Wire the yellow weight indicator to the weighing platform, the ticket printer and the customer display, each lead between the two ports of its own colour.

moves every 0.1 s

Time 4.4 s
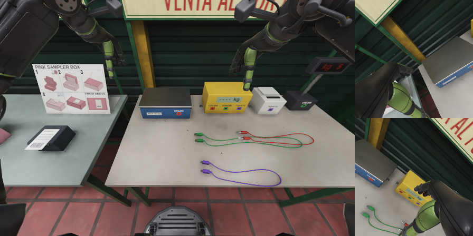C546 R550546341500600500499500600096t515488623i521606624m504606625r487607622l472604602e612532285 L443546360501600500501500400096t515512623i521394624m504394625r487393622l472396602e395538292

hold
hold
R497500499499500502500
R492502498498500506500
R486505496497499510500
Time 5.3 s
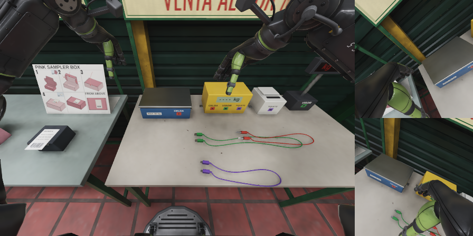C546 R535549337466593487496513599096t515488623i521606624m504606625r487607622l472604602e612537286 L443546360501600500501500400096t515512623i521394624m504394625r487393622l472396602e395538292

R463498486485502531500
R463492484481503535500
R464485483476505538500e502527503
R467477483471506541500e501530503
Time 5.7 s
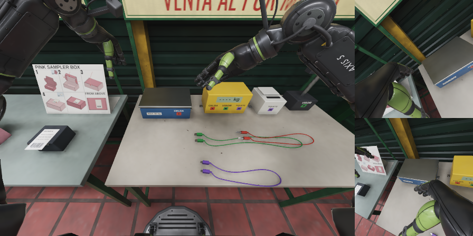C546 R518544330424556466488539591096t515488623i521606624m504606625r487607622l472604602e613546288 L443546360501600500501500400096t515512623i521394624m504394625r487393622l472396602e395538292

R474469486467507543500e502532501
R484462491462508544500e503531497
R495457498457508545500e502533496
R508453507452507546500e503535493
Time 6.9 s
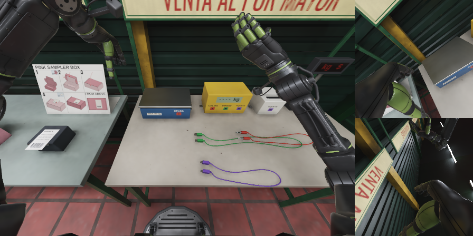C546 R562519366503447585404474486096t515488623i521606624m504606625r487607622l472604602e616586272 L443547360501600500501500400096t515512623i521394624m504394625r487393622l472396602e394538292

R566566532448496554500
R559575521451498554500
R551580510453499553500
R542581500456501551500
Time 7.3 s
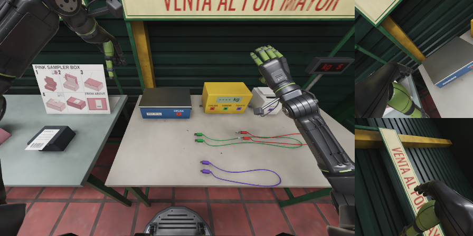C546 R587555375509524597452416526096t515488623i521606624m504606625r487607622l472604602e618595260 L443547360501600500501500400096t515512623i521394624m504394625r487393622l472396602e394538292

R534578490459503549500
R526574482462504547500
R519567476465506544500e503506474
R515559472468507539500e503504476
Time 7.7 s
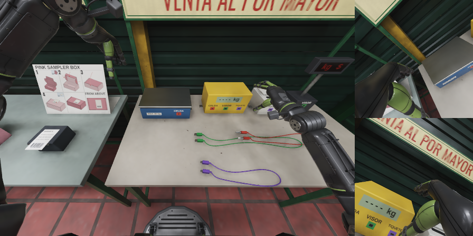C546 R596587367480568570510430571096t515488623i521606624m504606625r487607622l472604602e618599248 L443546360501600500501500400096t515512623i521394624m504394625r487393622l472396602e394538292

R515550470470508535500e501505478
R516542470473509531500e498506481
R516534471478509526500e498505483
R514527473482508521500e498504484
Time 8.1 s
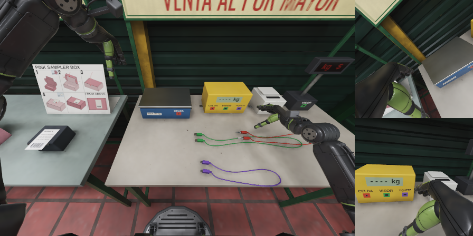C546 R602605354454575547542472586096t515488623i521606624m504606625r487607622l472604602e618602239 L443546360501600500501500400096t515512623i521394624m504394625r487393622l472396602e394538292

R511521475484506518500e498504487
R508514479487505515500e498502490
R505510483490504511500e499501492
R503507488493503507500
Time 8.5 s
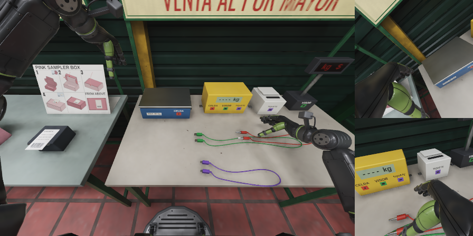C546 R605612346442572538552497586096t515488623i521606624m504606625r487607622l472604602e617603234 L443546360501600500501500400096t515512623i521394624m504394625r487393622l472396602e394538292

R502504492496501504500
R501500496499500502500
hold
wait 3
R498498499
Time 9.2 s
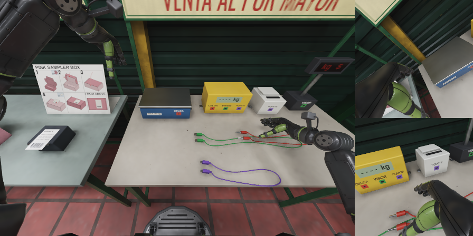C546 R606613344440571537552500585096t515488623i521606624m504606625r487607622l472604602e617603233 L443546360501600500501500400096t515512623i521394624m504394625r487393622l472396602e394538292

hold
R499498498
hold
hold
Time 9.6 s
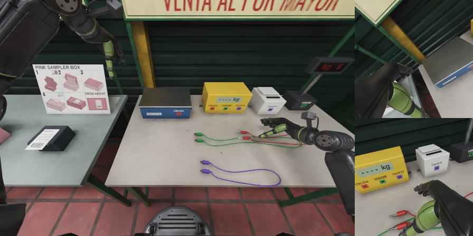C546 R606612344440571537552500585096t515488623i521606624m504606625r487607622l472604602e617603233 L443546360501600500501500400096t515512623i521394624m504394625r487393622l472396602e394538292

hold
Ri499500500m500496500
Ri498500500m500476497r500484501l500495503
Ri496500500m501449480r500456492l502471507
Ri495500500m502445456r502438465l507442492
Rm502466456r503452448l507441463
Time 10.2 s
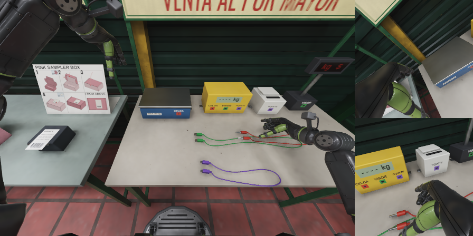C546 R606612344440571537552500585078t515488623i517606624m505556605r488561612l475572609e617603233 L443546360501600500501500400096t515512623i521394624m504394625r487393622l472396602e394538292

Rm501488473r502478458l504466452
hold
Rm500499495l501501489
Rt500503501i500497501r500501495l500501496
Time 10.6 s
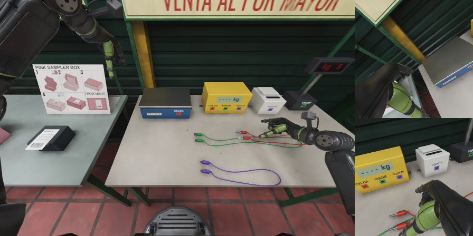C546 R606612344440571537552500585071t515488623i515604624m506544577r490539570l479538562e617603233 L443546360501600500501500400096t515512623i521394624m504394625r487393622l472396602e394538292

R499499501500497500500t500512501i500488501
R500500503500493500500t500511501i500488501
R501501506500486500500t500513500i500489499
R501502509500480500500t500511500i500490500
